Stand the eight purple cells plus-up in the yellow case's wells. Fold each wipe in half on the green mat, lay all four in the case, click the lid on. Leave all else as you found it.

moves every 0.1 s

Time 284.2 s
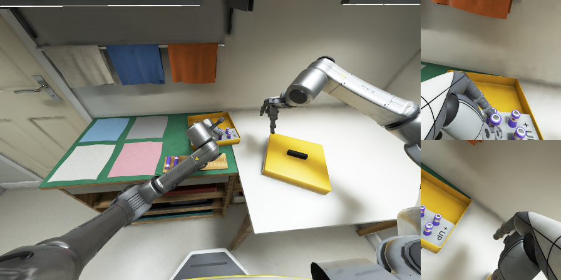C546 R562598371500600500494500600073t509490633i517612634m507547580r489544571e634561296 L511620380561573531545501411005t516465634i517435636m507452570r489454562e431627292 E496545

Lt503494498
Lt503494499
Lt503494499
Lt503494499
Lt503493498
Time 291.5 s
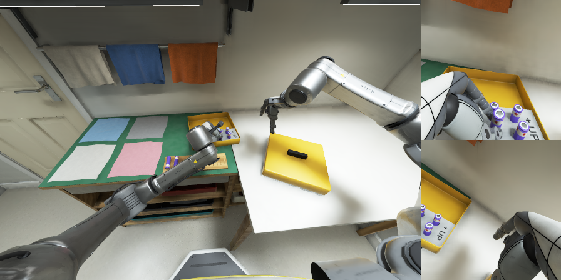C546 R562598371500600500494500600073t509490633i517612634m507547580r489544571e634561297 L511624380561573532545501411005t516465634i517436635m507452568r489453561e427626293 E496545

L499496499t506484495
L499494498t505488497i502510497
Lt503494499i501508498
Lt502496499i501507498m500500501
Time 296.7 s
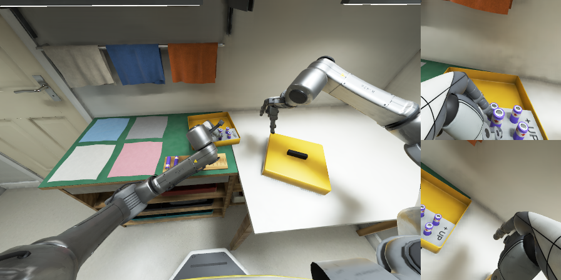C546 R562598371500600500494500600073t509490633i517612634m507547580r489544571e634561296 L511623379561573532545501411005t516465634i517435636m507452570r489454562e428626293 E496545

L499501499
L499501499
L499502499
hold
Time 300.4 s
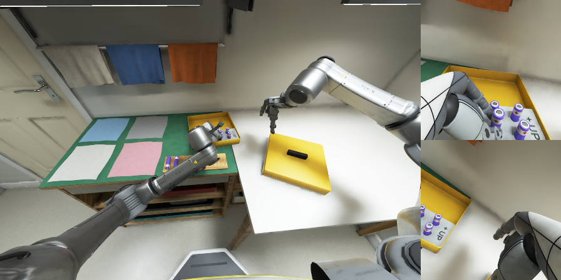C546 R562598371500600500494500600073t509490633i517612634m507547580r489544571e634561296 L511625379561573531545501411005t516465634i517435636m507452570r489454562e428627292 E496545

L500502499
L500502499
L499502499
hold
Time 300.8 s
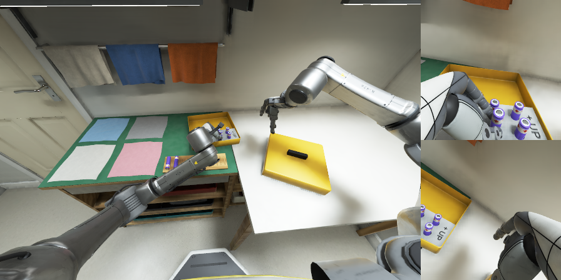C546 R562598371500600500494500600073t509490633i517612634m507547580r489544571e634561296 L511626379561573531545501411005t516465634i517435636m507452570r489454562e428627291 E496545

hold
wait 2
Lt501497499i500504499
Lt500499500i500501500
Lt500501500i500499500
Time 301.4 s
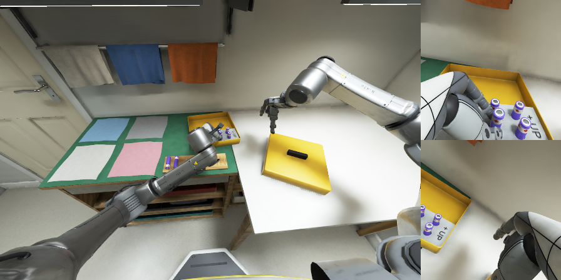C546 R562598371500600500494500600073t509490633i517612634m507547580r489544571e634561296 L511626379561573531545501411006t516466634i517434636m507452570r489454562e428627291 E496545

hold
Lt500501500i500499500
Lt500501500i500499500
Lt500503500i500497500m500500501r500500501
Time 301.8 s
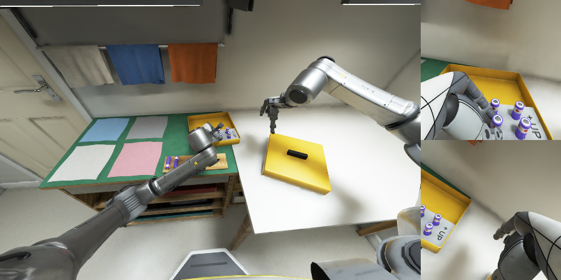C546 R562598371500600500494500600073t509490633i517612634m507547580r489544571e634561296 L511626379561573531545501411008t516467634i517433636m507452570r489454562e428627291 E496545

Lt500502500i500496500m500500502r500501502
Lt500501500i499497500
Lm500500502r500501503
Lm499500502r500501505
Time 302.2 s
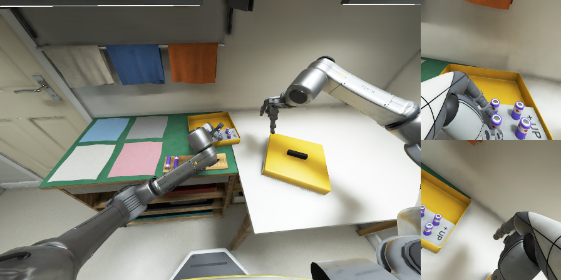C546 R562598371500600500494500600073t509490633i517612634m507547580r489544571e634561296 L511626379561573531545501411011t515469634i516430636m507452572r489456566e428627291 E496545

Lm499500502r500501505
Li500501499m500500502r500501504
Lm500500502
Li500501500m500500502
Lm500500502r500500501
Lm500500502
Lm500500502
Lm500500502
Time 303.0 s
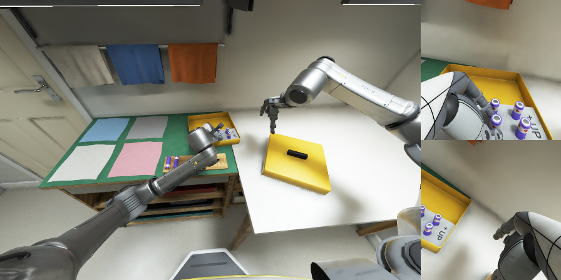C546 R562598371500600500494500600073t509490633i517612634m507547580r489544571e634561296 L511626379561573531545501411011t515469634i516430636m507452577r489457571e428627291 E496545

Lm500500502
hold
Lm499500502
hold
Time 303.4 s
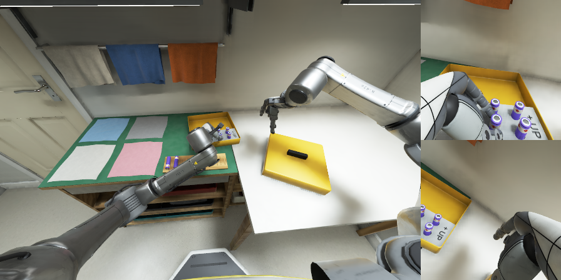C546 R562598371500600500494500600073t509490633i517612634m507547580r489544571e634561296 L511626379561573531545501411011t515469634i516430636m506453580r489457571e428627291 E496545

hold
Lm500500501
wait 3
L499493499
L497486498e498494507
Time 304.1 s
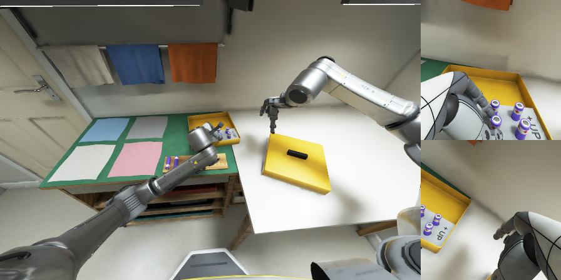C546 R562598371500600500494500600073t509490633i517612634m507547580r489544571e634561296 L511625379561573532545501411011t515469634i516430636m507453580r489457571e428627292 E496545

L496480497500501500500e495492509
L493479496500504500500
L489483495500510501500
L485489494501516502500
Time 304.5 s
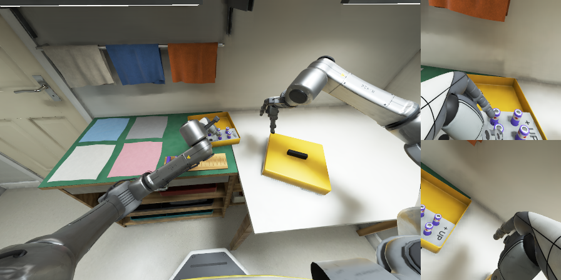C546 R562598371500600500494500600073t509490633i517612634m507547580r489544571e634561296 L508618377563574526537501407011t515469634i516430636m507453580r489457571e423624294 E496545

L484493493501519502500
L483495492501519502500
L483495492501519501500e461481502
L484496493501520501500
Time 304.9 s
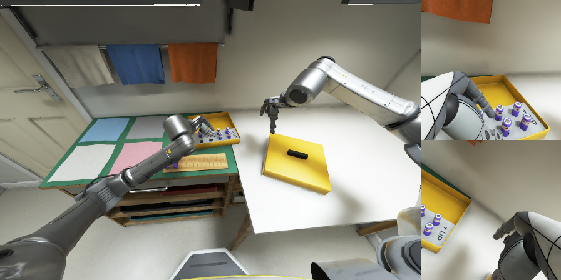C546 R562598371500600500494500600073t509490633i517612634m507547580r489544571e634561296 L502616374565575510511504401011t515469634i516430636m507453581r489457571e408618295 E496545

L484496493501520502500
L484495492501520502500
L484495492501520502500
L484495493500520501500
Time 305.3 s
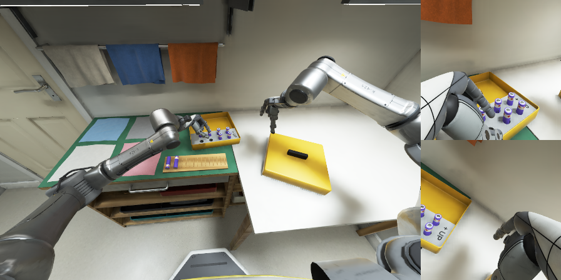C546 R562598371500600500494500600073t509490633i517612634m507547580r489544571e635561296 L496615370563577493482505402011t515469634i516430636m507453581r489457571e395608296 E496545

L483495493500519502500
L483496493501519502500
L482499492501520502500
L481502491501520502500
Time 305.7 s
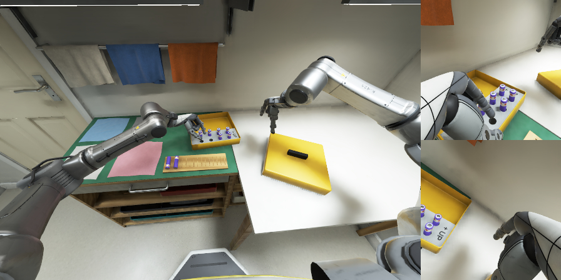C546 R562598371500600500494500600073t509490633i517612634m507547580r489544571e635561296 L489614367556579477456506411011t515469634i516430636m507453581r489457571e385596297 E496545

L480504490500519502500
L480505490500519502500
L479506489500519502500
L479506489501520502500
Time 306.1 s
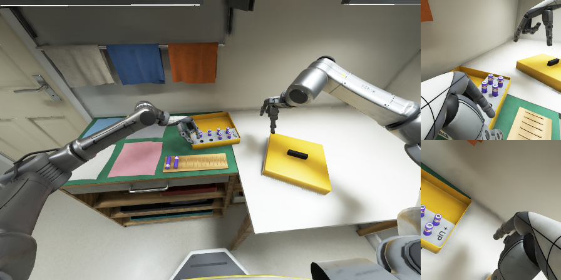C546 R562598371500600500494500600073t509490633i517612634m507547580r489544571e635561296 L480617362546581464433505426011t515469634i516430636m507453581r489457571e380589298 E496545

L480506489501520502500
L480506489501520502500
L480507489500520502500
L480506489500520502500
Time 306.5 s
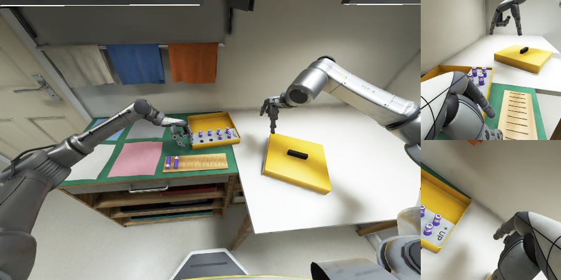C546 R562598371500600500494500600073t509490633i517612634m507547580r489544571e635561296 L472620358533583454415504447011t515469634i516430636m507453581r489457571e380587299 E496545

L481506489501520502500
L481506488501520502500
L480506488501520503500
L481508489500519503500
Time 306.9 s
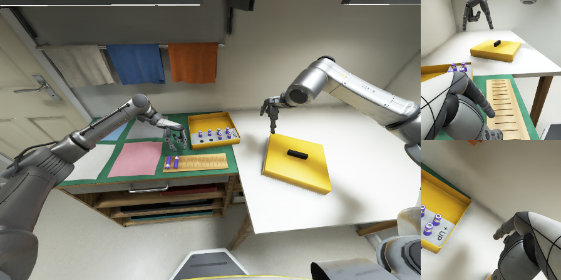C546 R562598371500600500494500600073t509490633i517612634m507547580r489544571e635561296 L463622353517584449404502472011t515469634i516430636m507453581r489457571e382586301 E496545

L485516490500518503500
L490524492500516502500
L496524495500511501500e513505508
L498519497500506501500
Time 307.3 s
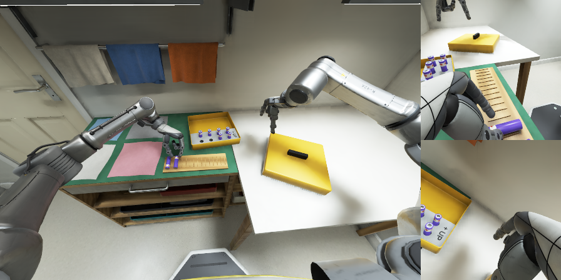C546 R562598371500600500494500600073t509490633i517612634m507547580r489544571e635561296 L459631350505585447400500491011t515469634i516430636m507453581r489457571e386587303 E496545

L500513498501503501500
L500510498
L499508499
L499507499
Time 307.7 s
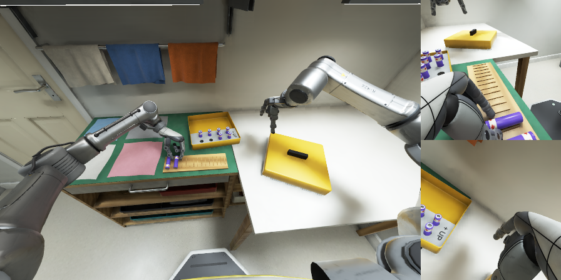C546 R562598371500600500494500600073t509490633i517612634m507547580r489544571e635561296 L459636350504585447400500493011t515469634i516430636m507453581r489457571e387589303 E496545

hold
hold
hold
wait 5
Lt500500501
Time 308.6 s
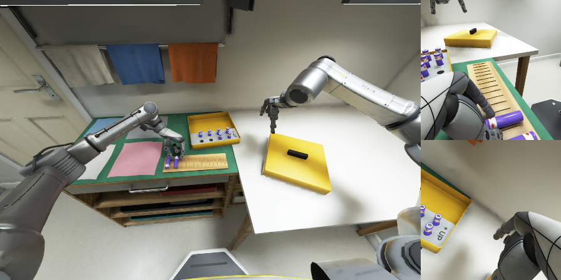C546 R562598371500600500494500600073t509490633i517612634m507547580r489544571e635561296 L459636350503585447400499493011t515468634i516430636m507453581r489457571e387589303 E496545

hold
hold
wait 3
Lt500498500i500501500
Lt501494500i501505500
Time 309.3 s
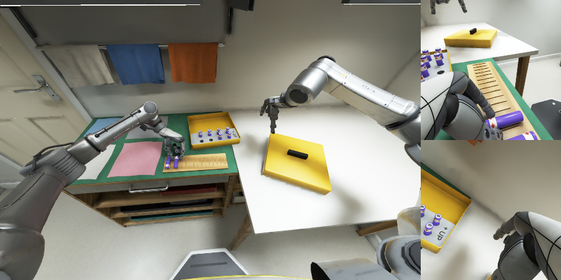C546 R562598371500600500494500600073t509490633i517612634m507547580r489544571e635561296 L459636350503585447400499493010t515468635i516431636m507453581r489457571e387589303 E496545

L500501498t501493500i501506500
Lt501492500i500506500
Lt501494498i500504498m500500499
Lt501489496i501509496m500500497r500500498
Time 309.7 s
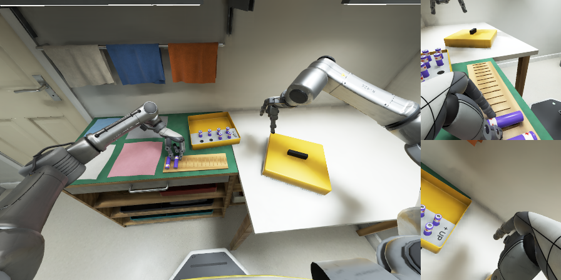C546 R562598371500600500494500600073t509490633i517612634m507547580r489544571e635561296 L459636350503585447400499493005t516465636i517434636m507452580r489457571e387589303 E496545

Lt502484494i503514495m500500496r500500497
Lt501483494i502514495r500500497
Lt501484495m500500497r500500497
L500500499t501485495i502515495m500500497r500500497
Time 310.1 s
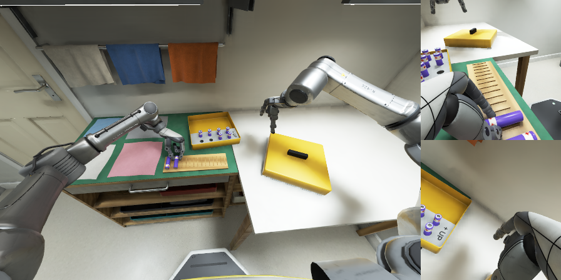C546 R562598371500600500494500600073t509490633i517612634m507547580r489544571e635561296 L459636350503585447400499493004t516464634i517435635m507452576r489457568e387589303 E496545

Lt501485495m500500497r500500497
Lt501485495m500500497r500499497
Lt501485495m500500497r500499497
Lt501485495m500500497r500499497
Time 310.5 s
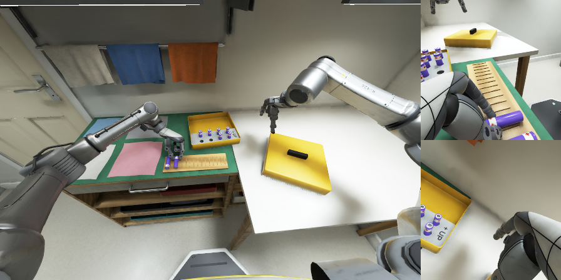C546 R562598371500600500494500600073t509490633i517612634m507547580r489544571e635561296 L459636350503585447400499493004t516464634i517435635m507452572r489456563e387589303 E496545

Lt501485495m500500497
L500497499t501485495m500500497r500499498
L500491499t501485495m500500497
L500483499502501499500t501487496i502512496r500498499
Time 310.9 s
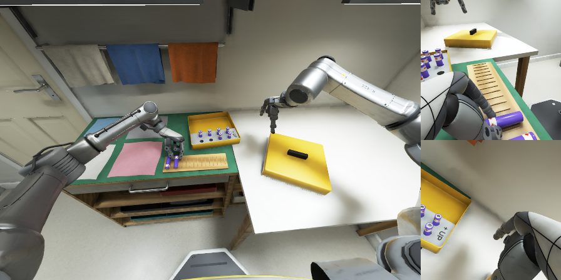C546 R562598371500600500494500600073t509490633i517612634m507547580r489544571e635561296 L459635350504585447400500493004t516464634i517435635m507452569r489455561e387589303 E496545

L502476500506503498500t500491498i501508498
L504474500511505496500t500493498i501507498m500500501
L506476501514506495500t500493498r500501501
L507479501516506494500t500492498m500500502r500501502
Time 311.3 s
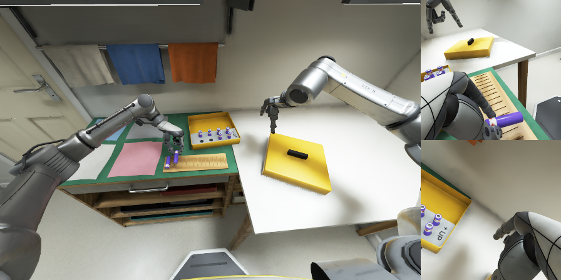C546 R562598371500600500494500600073t509490633i517612634m507547580r489544571e635561296 L461626351505591459400505499005t516464634i517434635m507452569r489454561e384586303 E496545

L507480502516507494500t500492498
L507481502517507494500t500492498
L507481502517507494500t500492498
L508484502517507494500t500492498
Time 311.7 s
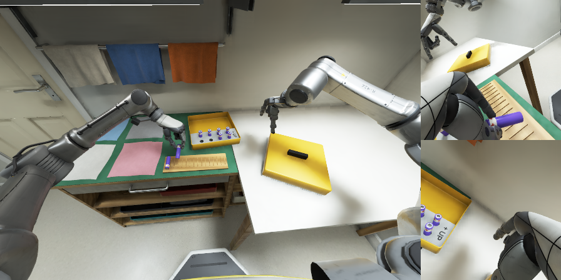C546 R562598371500600500494500600073t509490633i517612634m507547580r489544571e635561296 L465618353510598482401512511005t516464635i517435635m507452570r489454562e382585301 E496545

L511488504517507493500t500492498m500500501
L514492506516507494500t500492498
L515495507516507494500t500492498
L515495507517507494500t500492498
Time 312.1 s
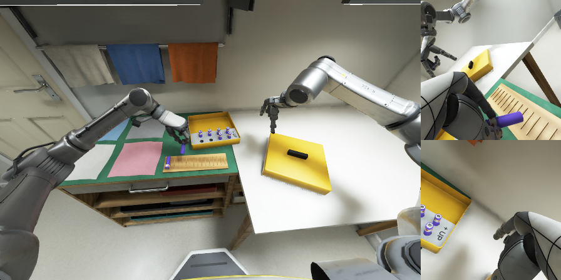C546 R562598371500600500494500600073t509490633i517612634m507547580r489544571e635561296 L470615357518598504404516524005t516464635i517435635m507452570r489454562e382587300 E496545

L515496507517507494500t500491498
L515496507517507494500t500492498e504508499
L515496507517507493500t499492498e504509498
L515496507517507493500t500491497i502509497
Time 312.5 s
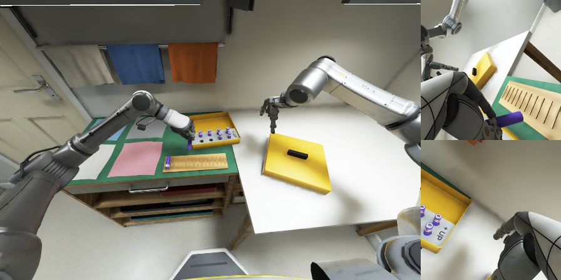C546 R562598371500600500494500600073t509490633i517612634m507547580r489544571e635561296 L477613361528593525409517538005t516464635i517434635m507452570r489454562e384590300 E496545

L514497507517507494500t499492498i501507498
L514497508518506494500t500492498
L514497508518506494500t500492498
L515497507517507494500t499492498i501508498
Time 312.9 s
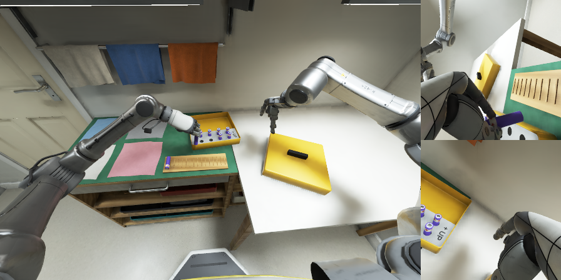C546 R562598371500600500494500600073t509490633i517612634m507547580r489544571e635561296 L484612366539581544415513550005t516464635i517434635m507452570r489454562e386596299 E496545

L515497507517507494500t499492498i501507498m500500499
L516499509517507494500t499493498
L519501511517507494500t499493498
L521506513516506494500t499492498m500500501
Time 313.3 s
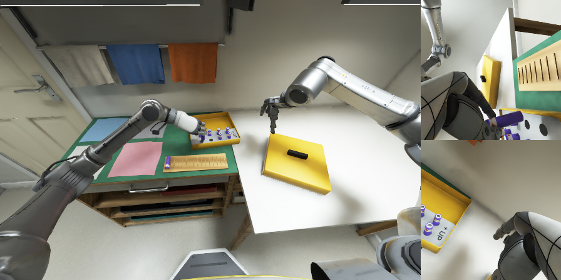C546 R562598371500600500494500600073t509490633i517612634m507547580r489544571e635561296 L492611371550565557422507562005t516464635i517434635m507452570r489454562e391601299 E496545

L522513514513505495500t499492498i501508498
L518515511509504496500t499490497i501510497m500500499
L510513505505502498500t500489497i502511497r500500499
L503511501t500487496i502512496r500499498
